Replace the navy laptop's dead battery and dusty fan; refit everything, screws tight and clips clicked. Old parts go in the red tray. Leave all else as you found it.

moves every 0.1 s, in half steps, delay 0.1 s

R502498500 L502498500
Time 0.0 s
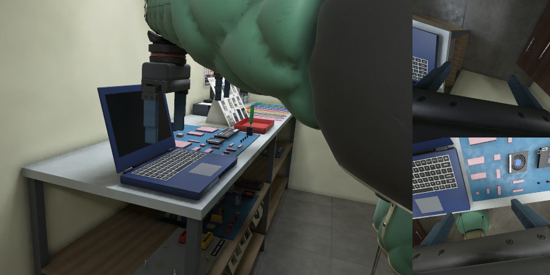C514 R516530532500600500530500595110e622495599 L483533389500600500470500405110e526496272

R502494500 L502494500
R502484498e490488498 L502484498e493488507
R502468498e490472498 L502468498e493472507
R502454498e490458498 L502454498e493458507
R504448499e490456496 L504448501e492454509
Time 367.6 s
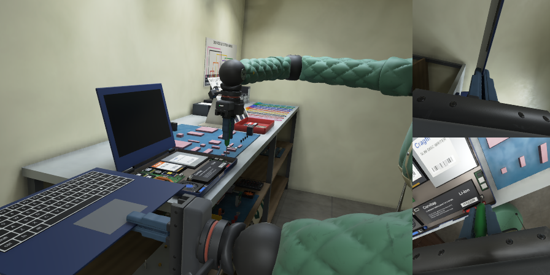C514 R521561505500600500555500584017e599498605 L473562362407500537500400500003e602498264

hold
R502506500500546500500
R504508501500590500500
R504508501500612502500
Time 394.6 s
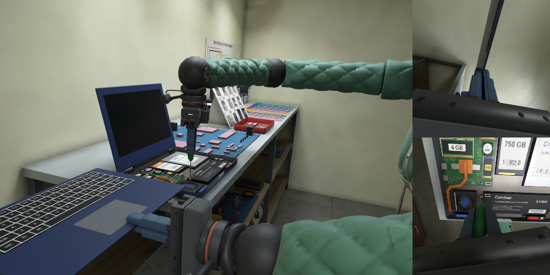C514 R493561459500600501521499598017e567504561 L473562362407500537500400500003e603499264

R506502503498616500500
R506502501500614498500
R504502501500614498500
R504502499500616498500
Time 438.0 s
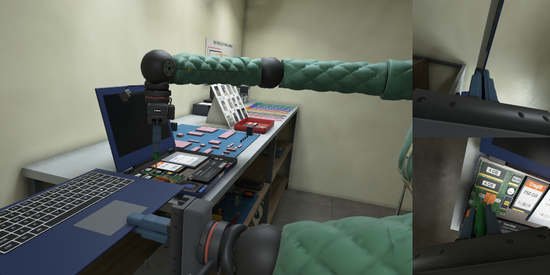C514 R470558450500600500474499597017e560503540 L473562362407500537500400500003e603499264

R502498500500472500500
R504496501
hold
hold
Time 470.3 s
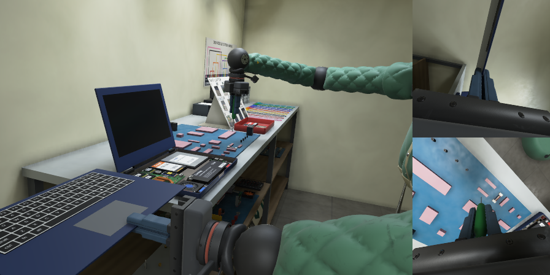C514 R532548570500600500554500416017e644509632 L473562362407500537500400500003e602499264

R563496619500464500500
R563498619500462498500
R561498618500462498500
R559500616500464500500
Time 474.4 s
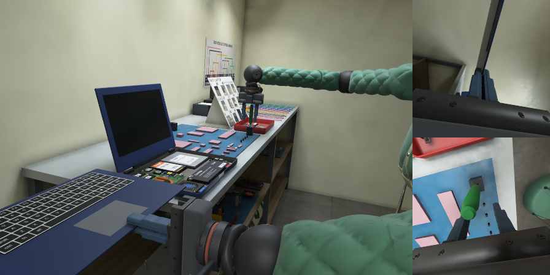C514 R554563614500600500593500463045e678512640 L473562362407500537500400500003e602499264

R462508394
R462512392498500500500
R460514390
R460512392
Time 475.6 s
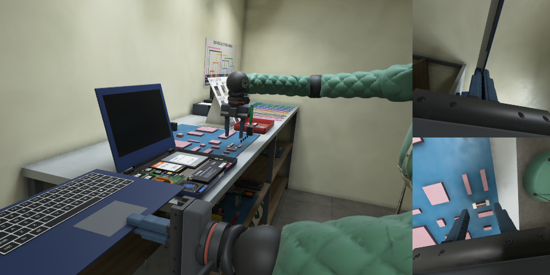C514 R531570555501600500593499463048e635518628 L473563362407500537500400500003e602499264

hold
hold
R500516502503500507500
R500532502504500511500
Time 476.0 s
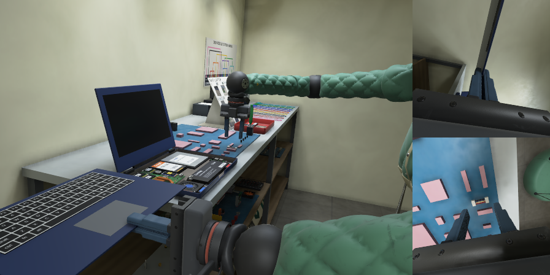C514 R531571554500600500593500463048e634519627 L473562362407500537500400500003e602499264

R502540502503500509500
R502536502
R502528502
R504522501
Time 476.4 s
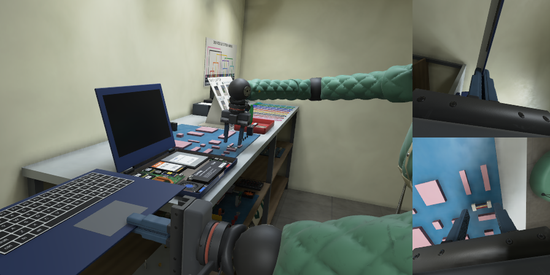C514 R531578554495600502593505463048e636522628 L473562362407500537500400500003e602499264

R504512501
R504506501
hold
hold
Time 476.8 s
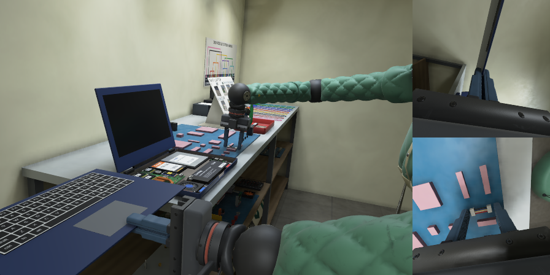C514 R531582554495600502593505463048e636524627 L473563362407500537500400500003e602499264

R502496502500500500460
R502496502500500500460
R502498500500500502460
R502498500500500502460
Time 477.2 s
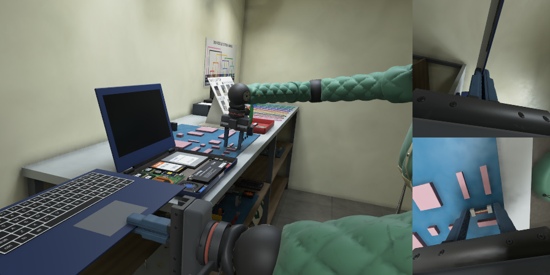C514 R531582554495600502593505463039e636524627 L473562362407500537500400500003e602499264

R502498500500500500490
R502496500500500500490
R502498500500500500490
hold
hold
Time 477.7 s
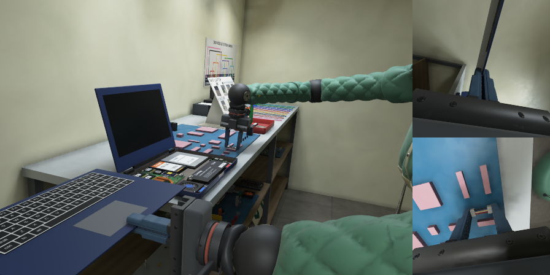C514 R531582554495600502593506463039e636524627 L473563362407500537500400500003e602499264

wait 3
R504478501
R502458498
R496436489e479474494
R489432472e464470488
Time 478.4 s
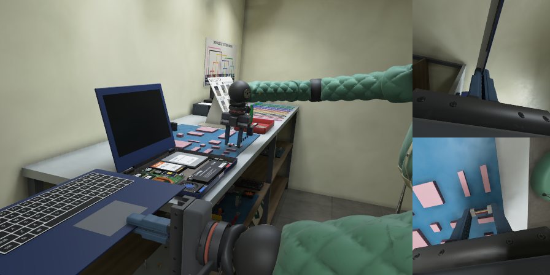C514 R531578554495600502593506463039e636522628 L473562362407500537500400500003e602499264

R473450436500500498500
R458482403
R449496386498500498500
R449498386
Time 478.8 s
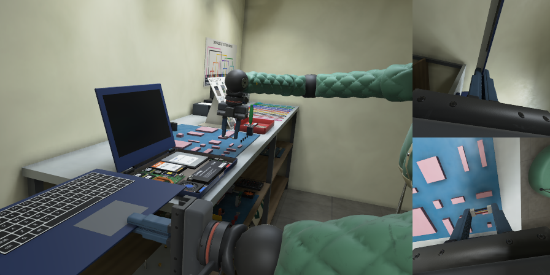C514 R525569542496600502593505463039e624518622 L473562361407500537500400500003e602499264

R449496384498500500500
R452496382
R450496382500500498500
R449498384
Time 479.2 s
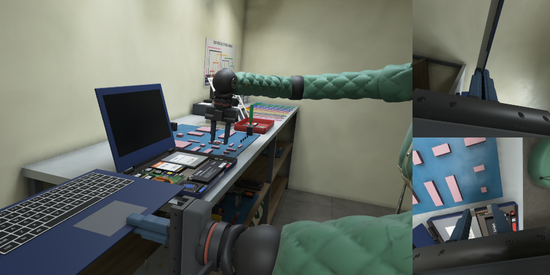C514 R514569518497600501593503463039e604520608 L473563362407500537500400500003e602499264

R449498386498500500500e411502405
R451498386498500500500
R449496386498500500500
R451496388
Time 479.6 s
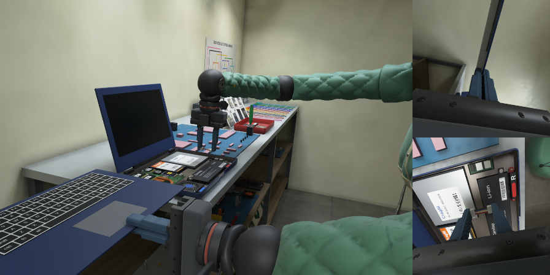C514 R503569493499600501593501463039e586520589 L473563362407500537500400500003e602499264

R453496394498500500500
R460496406
R470494428
R482494454
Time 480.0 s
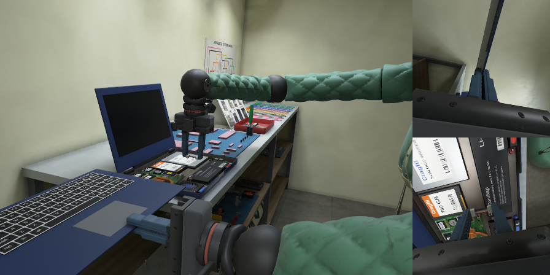C514 R493569471500600500593500463039e573520569 L473563362407500537500400500003e602499264

R492496478
R499496494
hold
hold
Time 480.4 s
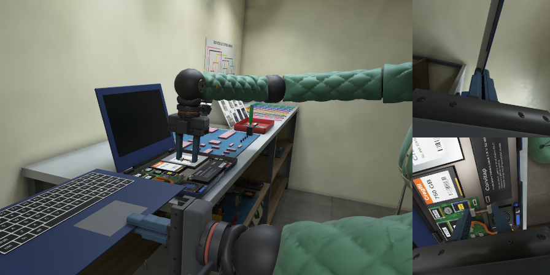C514 R490569465500600500593500463039e570520564 L473562362407500537500400500003e602499264

R502512500
R502528500
R504538501
R504536501
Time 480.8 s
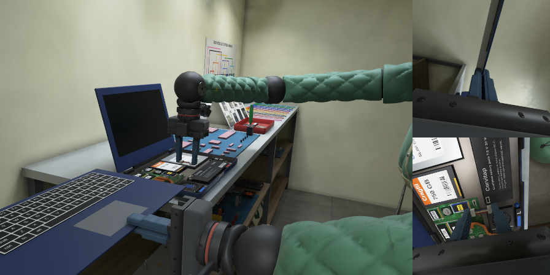C514 R490572464500600500593500463039e570521563 L473563362407500537500400500003e602499264

R504528503
R502520502
R502508502500500500500
R502504500
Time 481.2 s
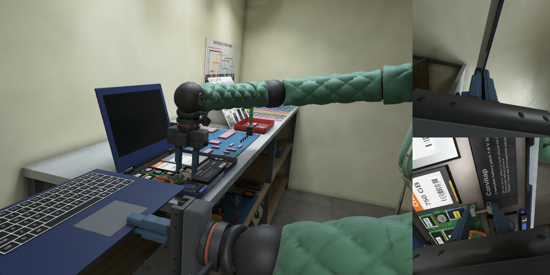C514 R490578465500600500593500463039e570524563 L473562362407500537500400500003e602499264

hold
R502500498
hold
hold
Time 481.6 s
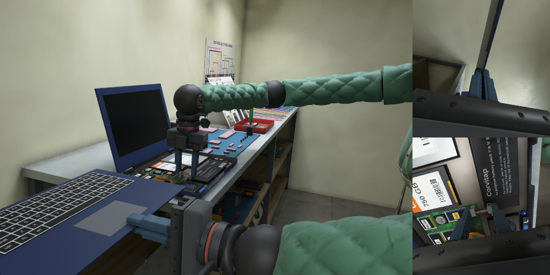C514 R490579465500600500593500463039e570525563 L473562362407500537500400500003e602499264

R504496501
hold
R504496503
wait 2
R502496502
R500498502
hold
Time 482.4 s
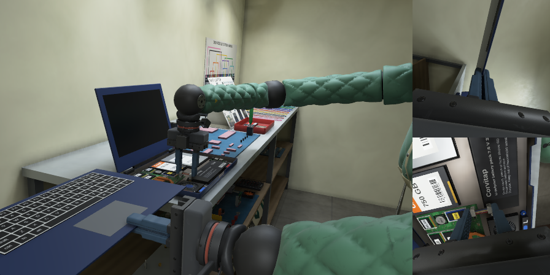C514 R490579465500600500593500463039e570525563 L473562362407500537500400500003e602499264

hold
R504498501
hold
R504500501
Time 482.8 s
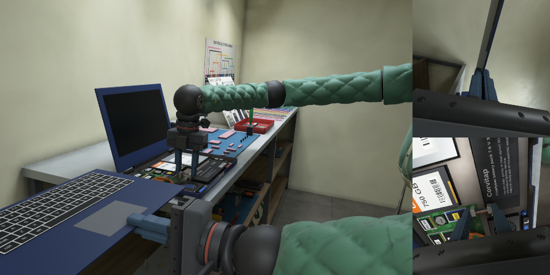C514 R490580465500600500593500463039e570525563 L473563362407500537500400500003e602499264

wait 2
R502502500
R502506500
R504510501
R504514501
R504518501
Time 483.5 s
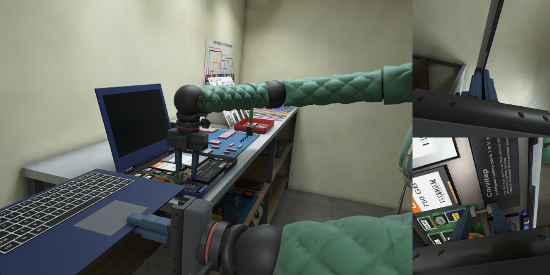C514 R490580465499600500593501463039e570525563 L473562362407500537500400500003e602499264

R504520501
hold
hold
R504512501
R504506501
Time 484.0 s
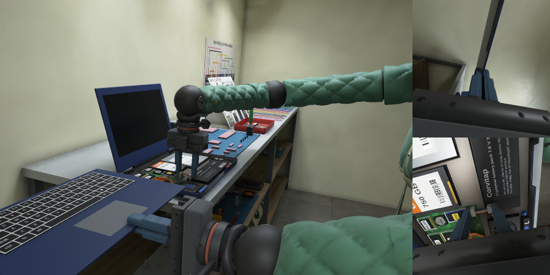C514 R490580465499600500593501463039e570525563 L473562362407500537500400500003e602499264

R504502501
R504498501
hold
hold
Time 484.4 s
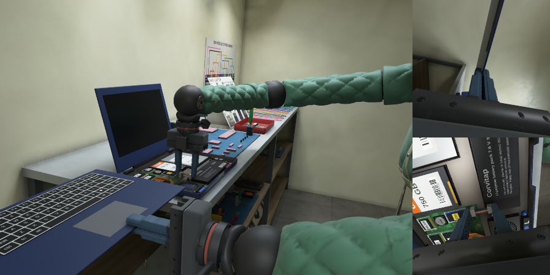C514 R490580465500600500593500463039e570525563 L473563362407500537500400500003e602499264

R504498501500498500511
hold
hold
R502496500
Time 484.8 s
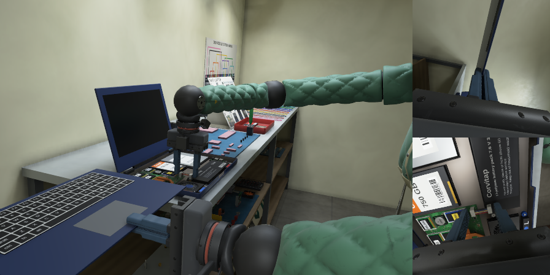C514 R490580465500600500593500464050e570525563 L473562362407500537500400500003e602499264

hold
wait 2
R502474500
R502448500 L503494505
R502414500 L510496522
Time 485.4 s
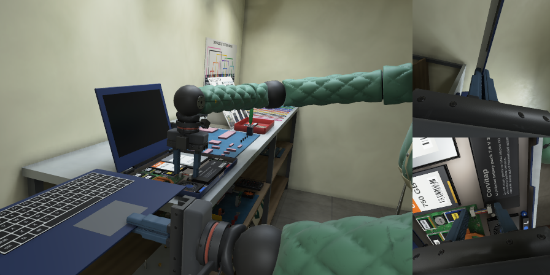C514 R490579465500600500593500464050e570524563 L473563362407500537500400500003e602499264

R506396503500496500488 L518498546
R514390515500472500500 L527500576
R522404526500446500473 L534500593
R528430535500428500500 L540500610
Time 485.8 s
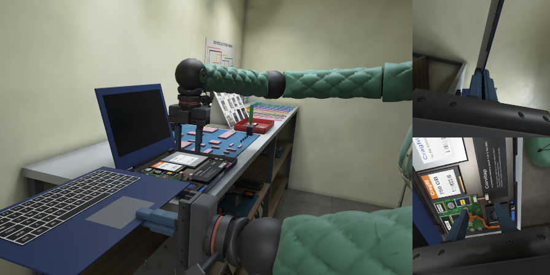C514 R491559465500600500596500471042e570514565 L476563370407500537500400500003e598501266

R532454538500418498486 L541500617
R534466540500414498500 L542502619
R536466539500412498493 L544504619
R534466538500412500500 L544502619
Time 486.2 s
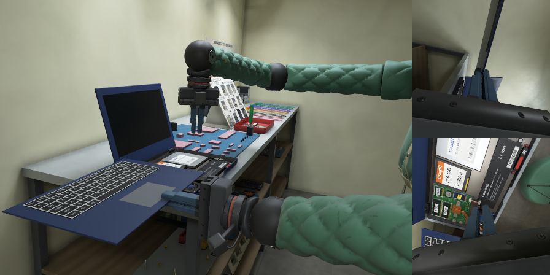C514 R496548473500600500596500526007e573507573 L484565393407500536500400500003e586509271

R534466538500412500500 L544502619502504502500e412558562
R534468538500416500500 L544502619
R531474534500426498500 L543502615
R524478526500442498500 L542506611
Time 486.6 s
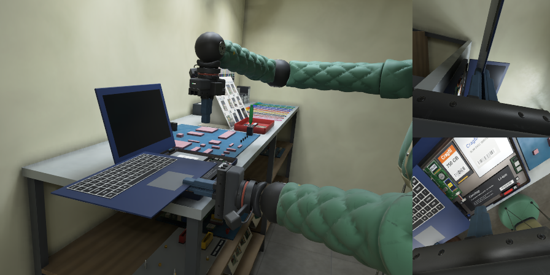C514 R503542481500600500564500577000e578504581 L492566417407500537500400500003e569520282

R515484517500462500500 L534502597e426554576
R509490508500480500500 L526498574
R506494503 L519496552
L514496525
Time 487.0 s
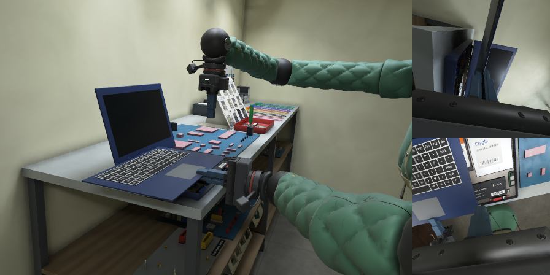C514 R506539485500600500537500593000e581503585 L499567437407500537500400500003e555531296

hold
L504496501
hold
hold
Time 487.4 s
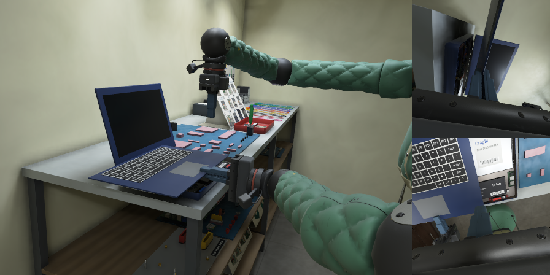C514 R506539485500600501537499593000e581502585 L500568440407500538500400500003e553533298

hold
L510498522501498504500
L518502546
L530506574
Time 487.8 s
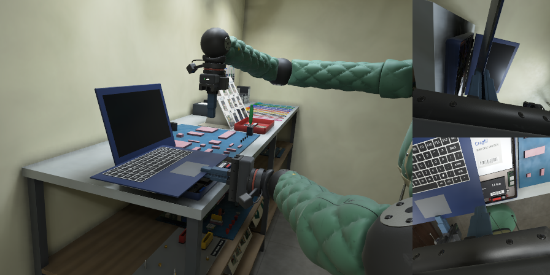C514 R506539485500600501537499593000e581502585 L501568441407500537500400500003e552534300

L538508594500500502500e441554591
L543510603e439556605
L540510596e450554599
L532512573e469546576
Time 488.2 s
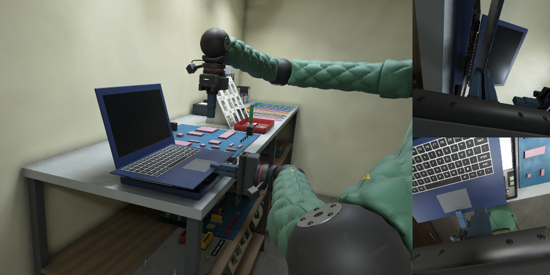C514 R506539485500600500537499593000e581503585 L508571461407500536500400500003e541545317

L521514544
L512520524
L508520514
L501514504
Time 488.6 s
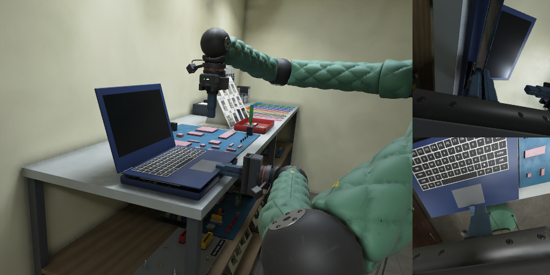C514 R506539485500600501537499593000e581502584 L512575470407500537500400500003e537552329

L500504502
L500500500
L502498498
L504498499
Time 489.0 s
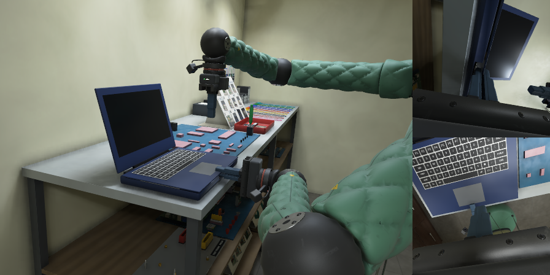C514 R506539485500600500537499593000e581502584 L512577470407500537500400500003e537554329

hold
L506496499
L506496501
hold
L506496503
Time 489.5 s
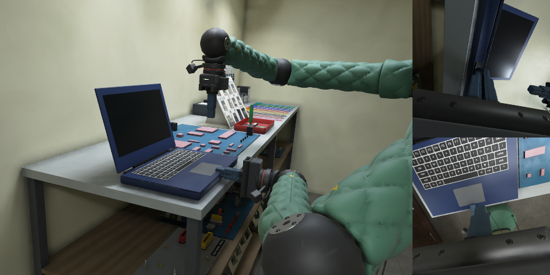C514 R506539485500600500537499593000e581502584 L512577470407499537501400500003e537554329

L504496503
L502496502
hold
L500496500
L500496498
L502496498500500500500
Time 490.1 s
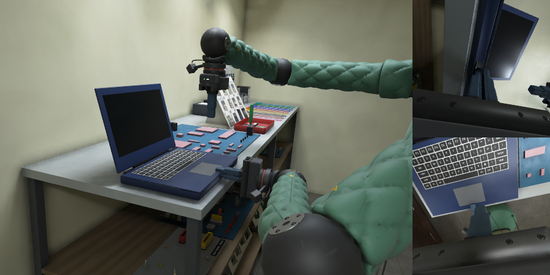C514 R506539485500600500537499593000e581502584 L512577470407499537501400500003e537554330

hold
L504498501
hold
hold
hold
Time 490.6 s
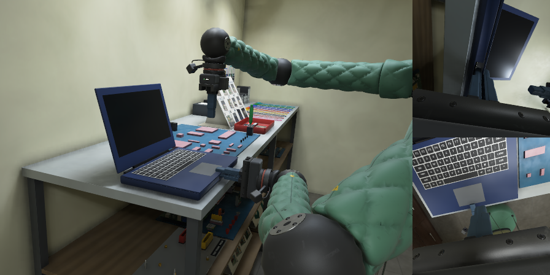C514 R506539485500600500537499593000e581502584 L512577470407500537500400500003e537554329

L504496501500498500510
R502500500 L504492501
R494514497
R485536491 L506496499500500500500
R474562483 L519496495e498496498
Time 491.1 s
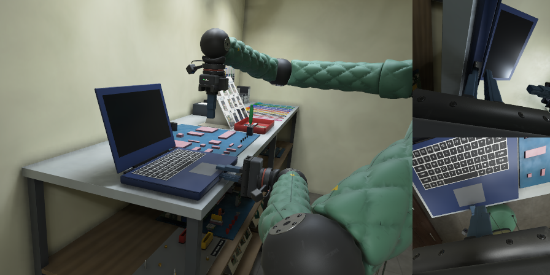C514 R505540484500600500537500593000e580503584 L512577470407500536500400500013e537554330

R467582478 L533496485
R463592477 L541492477
R463592477 L542490469
R474582483 L532486465
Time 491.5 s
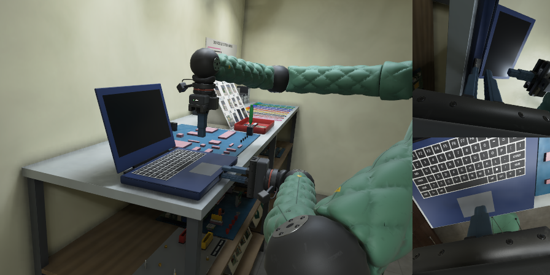C514 R498557480501600501537499593000e577511578 L517576467407500537500400500013e539554328

R484570489 L524484468
R492554497 L512488480
R498538500
R502522500
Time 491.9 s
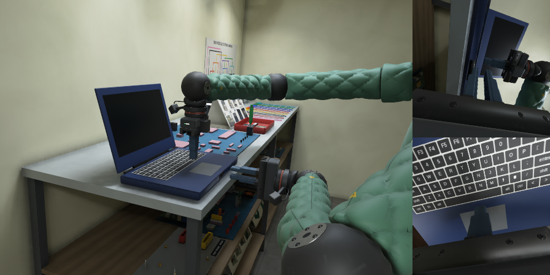C514 R494572478501600501537499593000e575518574 L522574461407500537500400500013e542553322

hold
hold
hold
hold
hold
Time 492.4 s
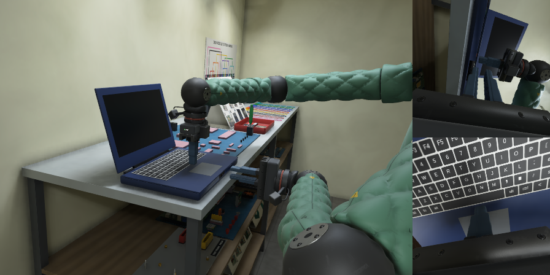C514 R494575477500600500537499593000e575520574 L522574461407500537500400500013e542553322

L504498501
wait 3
R502502500
R502508500
R504512501
R504510501
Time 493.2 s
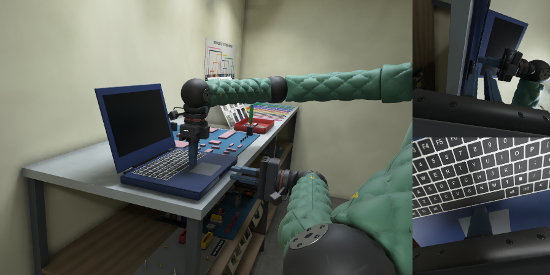C514 R494576477500600500537499593000e575521574 L522574461407500537500400500013e542553322

R502508500
R502510500
R502512500
R502516500
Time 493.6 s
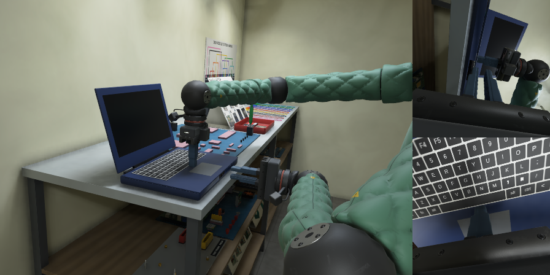C514 R494577477500600501537500593000e575521574 L522574461407500537500400500013e542553322

R502518500
R502520500
hold
hold
hold
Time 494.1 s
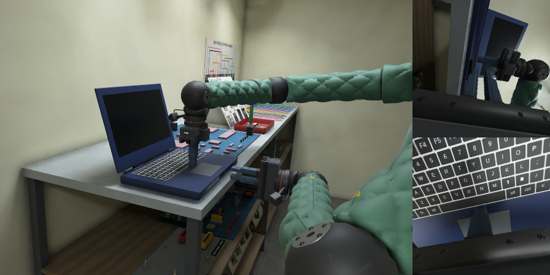C514 R494577478500600501537499593000e575521574 L522574461407500537500400500013e542553322

R502496500e499512496 L494490479e504476478
R504470501498500500522 L484480453
R511436504 L473466422
R525406510500500502540 L468458403500500500515e555420396
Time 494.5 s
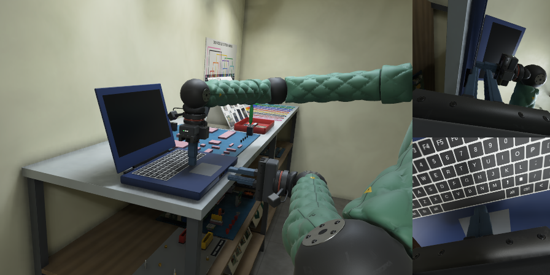C514 R494574477501600500537500593010e575522574 L519573454407500537500400500013e543549316

R537390519500500502540 L462456390e568408388
R544388526500500500540 L457458387500500500540e580406390
R540394527 L449462386500500500540
R536406525 L443466384500500500540
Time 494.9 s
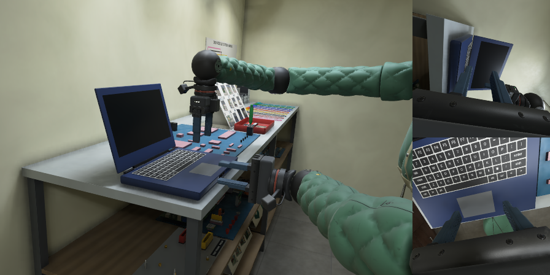C514 R501553481499600500537500593080e578511580 L511564431407500537500400500046e557531294

R529428517 L441470382498500500526
R522450512 L443468383
R513474506 L450470392
L452472402
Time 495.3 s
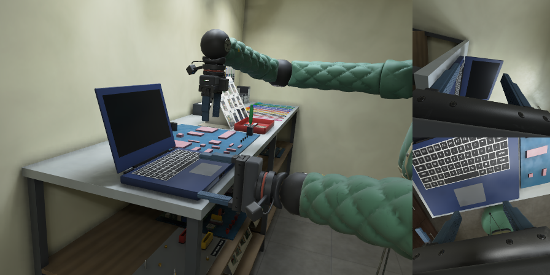C514 R506540484500600500537500593080e581504584 L498558407407501537499400500080e579514275

R502498502 L464478427
L476484449
L490490474
hold
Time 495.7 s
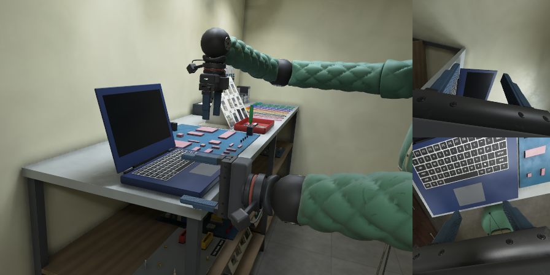C514 R506539485500600500537500593080e581504585 L491555393407501537499400500080e592504268

L502496500
hold
hold
hold
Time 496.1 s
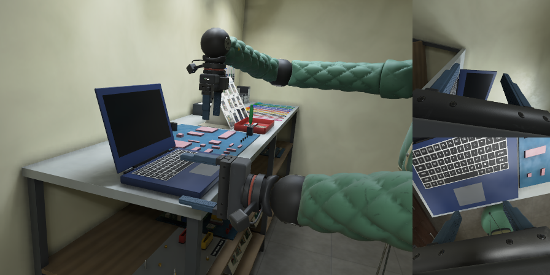C514 R506539485500600500537500593080e581504585 L491554392407501537499400500080e593504268

hold
hold
hold
hold
